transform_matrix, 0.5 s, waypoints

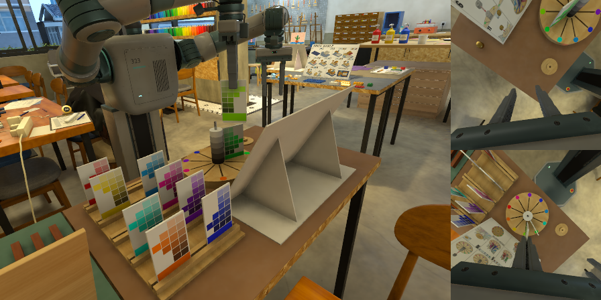R 571 7 283, -1 -1 -100, -55 83 0, 3. L 503 305 190, 0 0 -100, -72 -70 0, 52. Base. Camera 1090 -546 431, -65 63 -43, 71 70 -6
right matrix: -0.832 -0.554 -0.011 0.571 -0.554 0.832 -0.005 0.007 0.012 0.002 -1.000 0.283; gripper: 0.003
left matrix: 0.698 -0.716 -0.001 0.503 -0.716 -0.698 0.000 0.305 -0.001 0.001 -1.000 0.190; gripper: 0.052
base: 0.000 0.000 0.000

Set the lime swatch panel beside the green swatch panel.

right matrix: -0.813 -0.583 -0.006 0.569 -0.583 0.813 0.000 0.007 0.005 0.003 -1.000 0.165; gripper: 0.000
left matrix: 0.698 -0.716 -0.002 0.503 -0.716 -0.698 0.001 0.304 -0.003 0.001 -1.000 0.190
